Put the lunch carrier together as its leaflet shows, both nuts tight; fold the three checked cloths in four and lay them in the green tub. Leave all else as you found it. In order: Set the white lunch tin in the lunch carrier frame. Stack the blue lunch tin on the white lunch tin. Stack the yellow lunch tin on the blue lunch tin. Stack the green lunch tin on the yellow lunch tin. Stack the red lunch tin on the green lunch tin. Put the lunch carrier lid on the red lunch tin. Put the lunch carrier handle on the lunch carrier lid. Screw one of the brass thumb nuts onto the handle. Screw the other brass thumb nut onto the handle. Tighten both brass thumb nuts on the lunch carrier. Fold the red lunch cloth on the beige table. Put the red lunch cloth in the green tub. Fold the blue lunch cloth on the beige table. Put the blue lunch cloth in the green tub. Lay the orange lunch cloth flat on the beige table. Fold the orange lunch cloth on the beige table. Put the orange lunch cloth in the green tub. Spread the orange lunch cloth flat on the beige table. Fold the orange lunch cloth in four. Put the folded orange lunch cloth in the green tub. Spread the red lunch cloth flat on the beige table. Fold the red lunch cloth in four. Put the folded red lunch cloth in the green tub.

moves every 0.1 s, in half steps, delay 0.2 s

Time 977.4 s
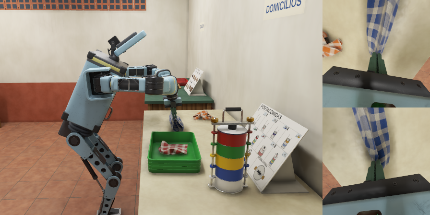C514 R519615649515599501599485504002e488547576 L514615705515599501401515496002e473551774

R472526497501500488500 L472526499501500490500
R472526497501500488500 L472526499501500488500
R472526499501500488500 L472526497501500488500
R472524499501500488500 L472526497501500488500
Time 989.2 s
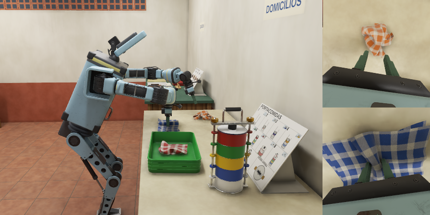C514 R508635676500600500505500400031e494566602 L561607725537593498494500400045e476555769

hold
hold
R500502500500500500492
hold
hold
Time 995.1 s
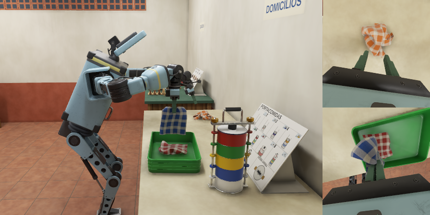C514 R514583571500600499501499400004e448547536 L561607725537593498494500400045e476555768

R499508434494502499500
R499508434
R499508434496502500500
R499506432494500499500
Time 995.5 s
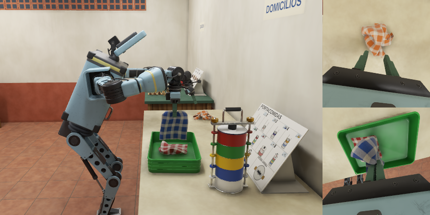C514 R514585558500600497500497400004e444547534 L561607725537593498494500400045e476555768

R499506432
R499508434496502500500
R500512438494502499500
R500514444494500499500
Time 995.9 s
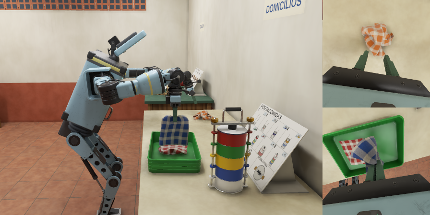C514 R514586543500600494500494400004e440548532 L561607725537593498494500400045e476555768

R499518452494500499500
R500522460492500501500
R502526466492500501500
R501526470492500499500
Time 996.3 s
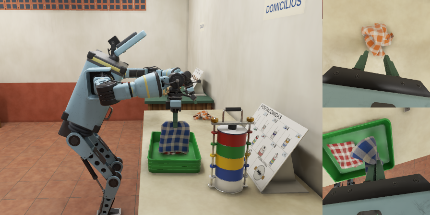C514 R514590529500599490499490401004e438549532 L561607725537593498494500400045e476555768

R499526472
R499522476494500499500
R500514484
R501510490
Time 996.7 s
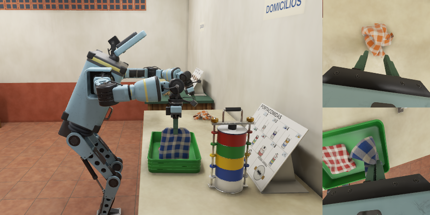C514 R514596522500599485499485401004e438550531 L561607725537593498494500400045e476555768

R500504496498500500500
hold
hold
R500500500
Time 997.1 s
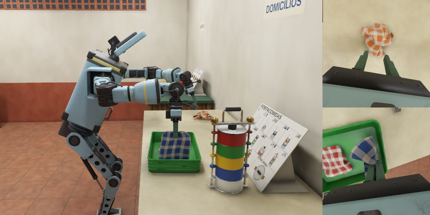C514 R514597521500598483499483402004e438550531 L561607725537593498494500400045e476555768

hold
hold
hold
hold
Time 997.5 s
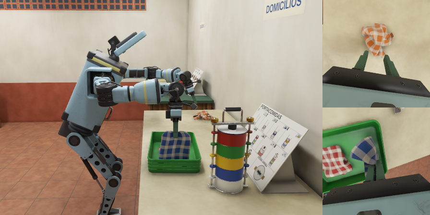C514 R514597521500598482499482402004e437550531 L561607725537593498494500400045e476555768

hold
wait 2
R500500502500498502500
R500500502502494502500
R498498504504486504500
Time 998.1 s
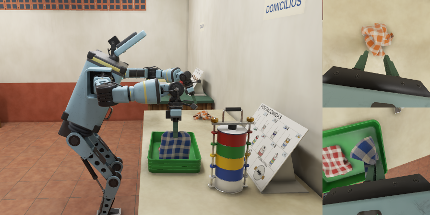C514 R514597521500598483500483402004e438550531 L561607725537593498494500400045e476555768

R495496506503480506500
R495494510503474508500
R495494512505470511500
R495494512507468511500
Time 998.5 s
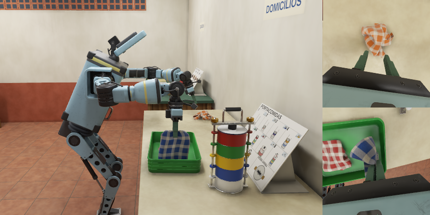C514 R513597522498599485515486402004e438550532 L561607725537593498494500400045e476555768

R495492512507468511500e506492501
R495492512505468511500
R495494512505468509500
R493496511507468511500
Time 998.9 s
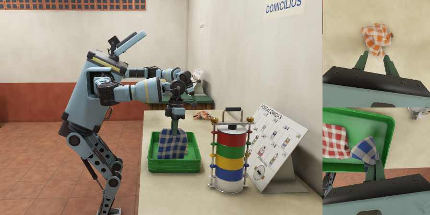C514 R512595525493599489539492408004e440549532 L561607725537593498494500400045e476555768

R493494509507468511500
R493494509507470509500
R493496509507470509500
R491498507507468509500
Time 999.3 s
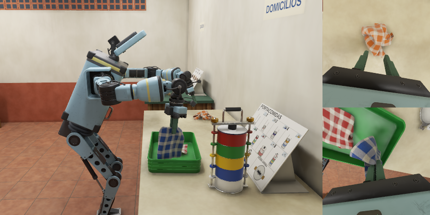C514 R511594527489599491558499418004e441549533 L561607725537593498494500400045e476555768

R489502507507466507500
R485504505509468507500
R485504505509468507500
R485504505510468505500
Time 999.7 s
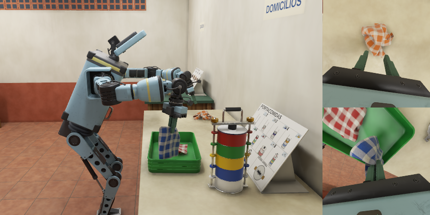C514 R508594528484599494577508437004e441549532 L561607725537593498494500400045e476555768

R485504505510468505500
R485504505511468507500
R487506505511468507500
R487506505510468505500
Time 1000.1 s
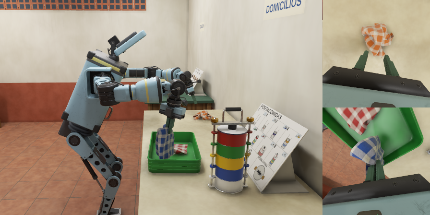C514 R505595529481598497589516458004e439550532 L561607725537593498494500400045e476555768

R485504505510468505500
R487504505510472505500
R490504503508478505500
R492502501504484502500
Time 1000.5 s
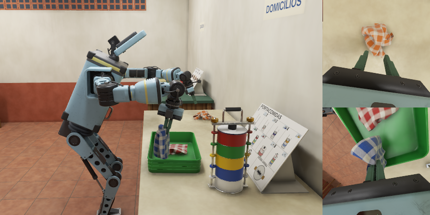C514 R502596530478598499595522479004e438550532 L561607725537593498494500400045e476555768

R496500502504490502500
hold
R500500500500498500500
hold
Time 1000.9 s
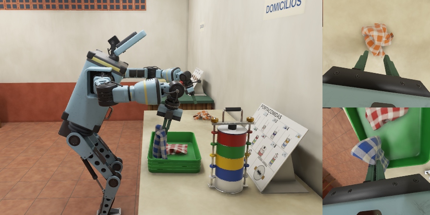C514 R501597531476597500596524490004e438550532 L561607725537593498494500400045e476555768

hold
hold
hold
hold
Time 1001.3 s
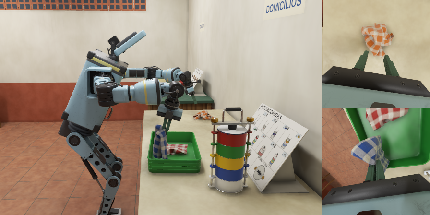C514 R501597531476597500597524490004e438550532 L561607725537593498494500400045e476555768

hold
hold
hold
hold
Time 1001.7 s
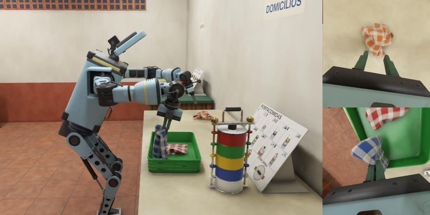C514 R501597531476597500597524490004e438550532 L561607725537593498494500400045e476555768

hold
R500504500
R502508500
R504516500
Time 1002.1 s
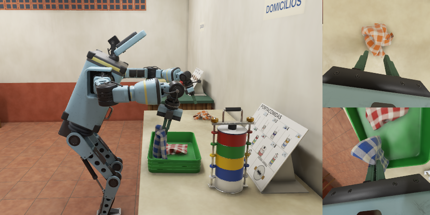C514 R501597531476597500597524490004e438550532 L561607725537593498494500400045e476555768

R506522501
R508530501
R510534501
R512532499500498500500
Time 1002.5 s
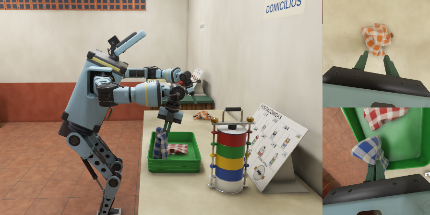C514 R502602531476597500597524490004e439551532 L561607725537593498494500400045e476555768

R514530499
R516530500502498502500
R518530500502496502500
R520530500
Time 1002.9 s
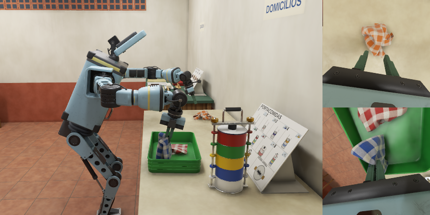C514 R505608530475597500596525491004e442552533 L561607725537593498494500400045e476555768

R520528500500496500500
R520528500
R520528500500496500500
R520528500502496500500
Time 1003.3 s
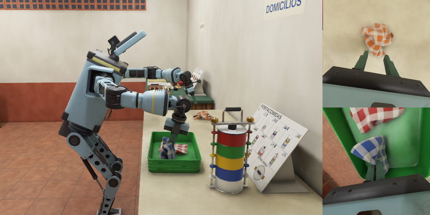C514 R509614530474597500596526494004e446554535 L561607725537593498494500400045e476555768

R522528500502496500500
R524528500500496500500
R524528500
R524526500500498500500
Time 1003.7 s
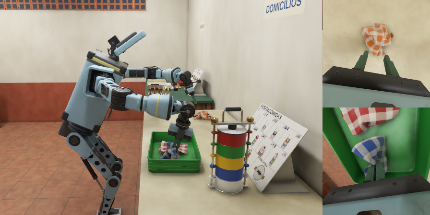C514 R514620530474597500597526496004e452556538 L561607725537593498494500400045e476555768

R524524500500498500500
R526522501500496500500
R526522499
R524520500
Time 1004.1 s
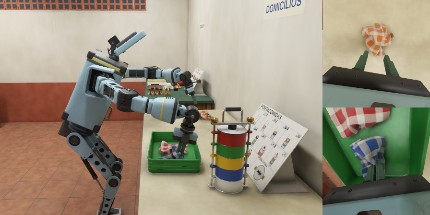C514 R519626531474597500597526498004e458559542 L561607725537593498494500400045e476555768

R520518500500498500500
R514512499
R508506501
R504502500
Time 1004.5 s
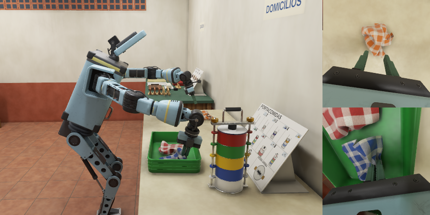C514 R524630530474596500596526499004e465562548 L561607725537593498494500400045e476555768

hold
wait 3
R502500500
R504500500
R506500501
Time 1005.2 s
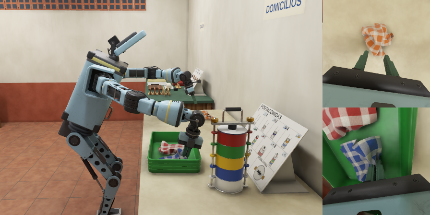C514 R525630530474596500596526499004e466563548 L561607725537593498494500400045e476555768

R508500501
R510500501
R510500501
R506502499
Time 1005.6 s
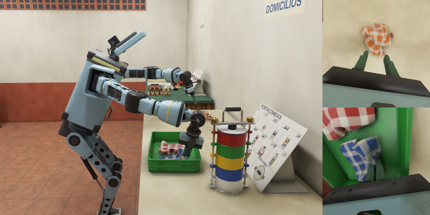C514 R526630531474596500596526499004e468563550 L561607725537593498494500400045e476555768

R504502498500498498527
R502498498
R500496500500500500500
R500496500
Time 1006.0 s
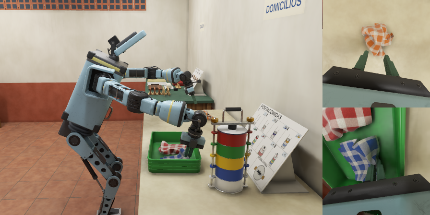C514 R528630531474597500597526500019e469563551 L561607725537593498494500400045e476555768

R500498500
R502494500
R502490500
R506484501
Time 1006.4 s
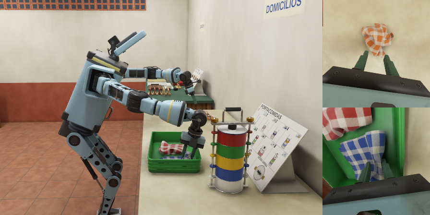C514 R528630531474597500597526500031e469563551 L561607725537593498494500400045e476555768

R508478501e510484505
R510472501
R510468499
R508468499500502500500
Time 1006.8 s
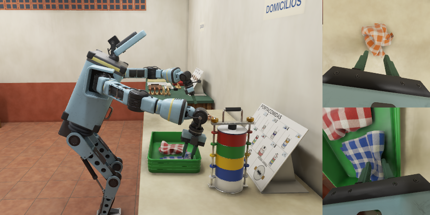C514 R529626531474597500597526500031e470560552 L561607725537593498494500400045e476555768

R508470501500506498539
R502472502498514496500
R496474502497520494500
R490478501497526492500
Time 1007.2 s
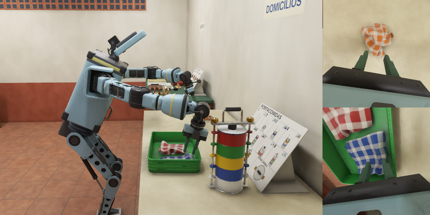C514 R531620531475597500597525498039e471558552 L561607725537593498494500400045e476555768

R488482503497532490500
R488482503497534490500
R486482503495534489500
R486482503495534487500
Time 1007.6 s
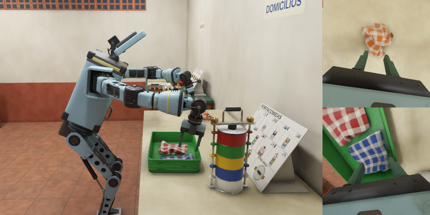C514 R529614531482598502595518475070e462555544 L561607725537593498494500400045e476555768

R486482501497534488500
R486482501497534490500
R488484503497532490500
R488484501497530492500
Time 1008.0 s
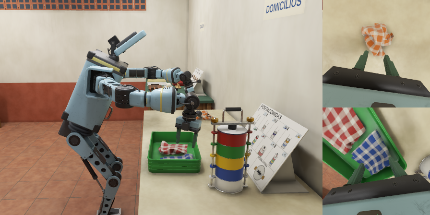C514 R525610531492600502587508451070e453554538 L561607725537593498494500400045e476555768

R488486501497526492500
R492490501497518494500
R496494500498512496500
hold
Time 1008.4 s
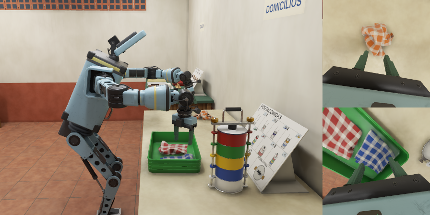C514 R523607532499600500575501434070e446553535 L561607725537593498494500400045e476555768

R500500500
hold
hold
R499498510502496500500 L498504498
R498496522502494498500 L499508494500498498493
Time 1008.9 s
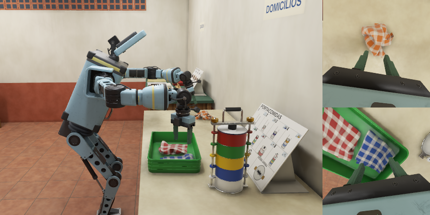C514 R523606532500600500572500431070e446553535 L561607725537593498494500400045e476555768

R496494540504488496500 L497516490500496498500
R494492558508482497500 L493524485500494498500
R492490574511478495500 L492530481500492498500
R491488584511476493500e488492495 L492532479500492498500
